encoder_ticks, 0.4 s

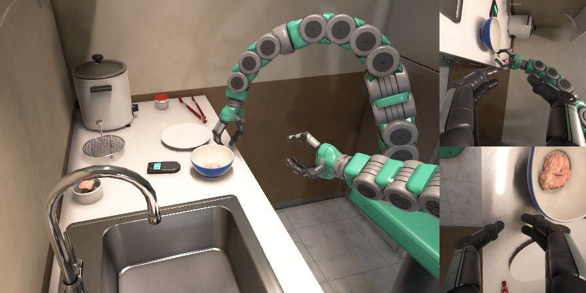R joints 36 8 6 23 -2 18 -45, 520 -560 53, 21 2 -98, 97 8 21, 28, tips 0 -23 145, 12 22 146, -12 22 146. L joints -27 4 30 36 126 7 -24, 459 -238 197, 31 -94 -17, 6 -16 98, 48, tips 0 33 146, 12 -32 147, -12 -32 147. Camera 962 427 718, -33 -78 -53, -92 39 1
2455,2142,2111,2307,2028,2258,1533,28,0,-23,145,12,22,146,-12,22,146,1739,2090,2394,2458,3476,2132,1779,48,0,33,146,12,-32,147,-12,-32,147

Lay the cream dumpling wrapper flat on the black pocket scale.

2462,2153,2080,2292,2050,2278,1615,28,0,-23,145,12,21,146,-12,22,146,1739,2090,2394,2458,3476,2132,1779,49,0,33,146,12,-32,147,-12,-32,147
